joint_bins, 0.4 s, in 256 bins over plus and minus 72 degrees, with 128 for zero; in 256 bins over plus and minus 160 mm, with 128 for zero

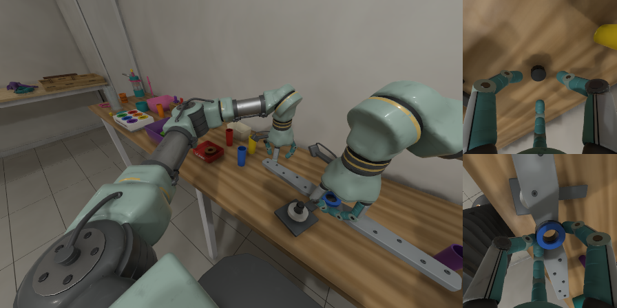R joints 105 11 -81 107 -121 121 -68, 411 20 987, 11 -1 -99, 57 -82 7, 27, tips 0 -11 143, 43 23 147, -5 0 141. L joints 95 39 -84 88 -132 113 87, 590 236 925, 17 0 -98, 24 97 5, 64, tips 0 39 146, 35 -20 146, -35 -20 147. Torso joints 263. Base. Camera 93 57 1313, 61 51 -60, 64 -77 0

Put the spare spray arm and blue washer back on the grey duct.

124 121 125 122 125 123 131 22 128 128 128 129 128 127 128 129 127 128 128 128 128 128 128 128 114 128 128 128 128 128 128 128 128 128 128 128 128 128
